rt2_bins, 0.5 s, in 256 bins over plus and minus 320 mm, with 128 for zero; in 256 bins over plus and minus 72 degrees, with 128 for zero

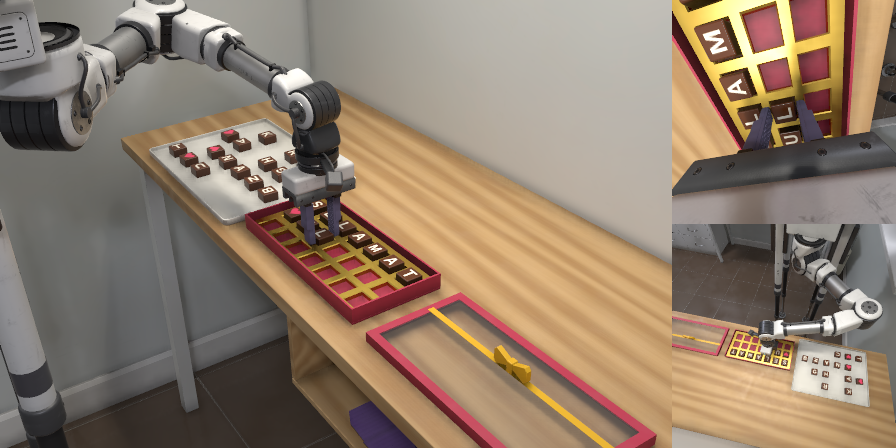R 614 -86 25, 0 0 -100, -100 -2 0, 35. Base. Camera 62 -1114 706, 43 76 -50, 86 -51 -4

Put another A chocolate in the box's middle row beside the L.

0 129 138 142 128 128 129 157 128 128 128
